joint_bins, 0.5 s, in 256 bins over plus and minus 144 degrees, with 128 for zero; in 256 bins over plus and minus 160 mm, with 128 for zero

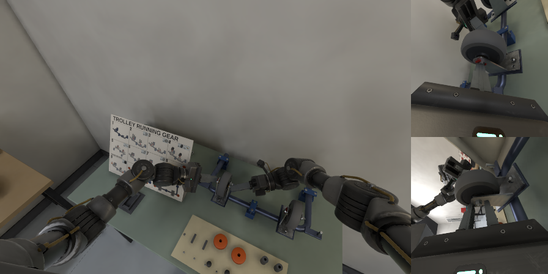R joints 53 15 -86 39 -51 61 77, 504 -43 134, -25 95 -21, 36 -11 -93, 23. L joints 23 19 -32 75 -51 1 134, 535 40 135, 28 -89 -37, -55 17 -82, 0. Torso joints 927. Base. Camera 130 13 817, 68 10 -73, 15 -99 0

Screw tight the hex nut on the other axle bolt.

120 140 137 163 142 86 110 53 128 128 128 128 128 128 128 0 128 128 128 128
